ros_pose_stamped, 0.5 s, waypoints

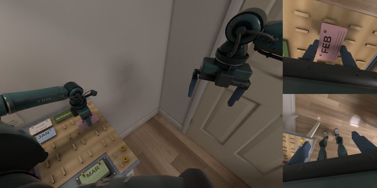R 463 -74 336, 0 0 -100, 0 -100 0, 110. L 394 436 58, 1 1 -100, -49 -87 -1, 57. Base. Head 20 43. Camera 107 29 628, 69 25 -68, 34 -94 0
right_pose: {position: {x: 0.4633, y: -0.0739, z: 0.3356}, orientation: {x: 1.000, y: 0.000, z: 0.000, w: 0.000}}
right_gripper: {position: 0.1100}
left_pose: {position: {x: 0.3940, y: 0.4363, z: 0.0585}, orientation: {x: -0.968, y: 0.252, z: -0.003, w: 0.005}}
left_gripper: {position: 0.0570}
base: {forward: 0.0000, left: 0.0000, turn_left: 0.000}
head: {pan: 0.352, tilt: 0.751}

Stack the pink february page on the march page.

right_pose: {position: {x: 0.4636, y: -0.0740, z: 0.3357}, orientation: {x: 1.000, y: 0.000, z: 0.000, w: 0.000}}
left_pose: {position: {x: 0.2398, y: 0.3002, z: 0.0801}, orientation: {x: -0.968, y: 0.252, z: -0.001, w: 0.002}}
left_gripper: {position: 0.0490}
head: {pan: 0.349, tilt: 0.750}
